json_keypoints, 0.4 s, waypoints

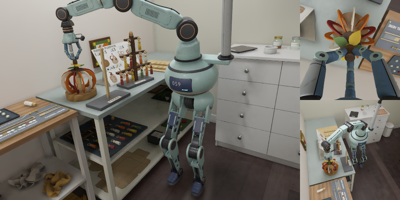R 331 -580 1012, -1 1 -100, 96 -27 -1, 15, tips 0 -16 145, 13 7 146, -13 9 145. Base. Camera 1178 565 1283, -75 -53 -40, -55 83 -7
{"arm": {"points": [332.4, -580.9, 1131.6, 314.4, -575.4, 1011.8, 348.2, -584.9, 1011.4], "thumb": [0.0, -15.6, 145.5], "index": [13.4, 7.2, 145.9], "middle": [-13.1, 8.9, 145.4]}, "base": [0.0, 0.0, 0.000]}

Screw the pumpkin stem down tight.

{"arm": {"points": [331.3, -581.3, 1129.5, 317.9, -568.5, 1009.7, 342.9, -592.6, 1009.3], "thumb": [0.0, 8.4, 131.5], "index": [-17.2, -10.1, 121.6], "middle": [14.0, -10.0, 123.3]}}
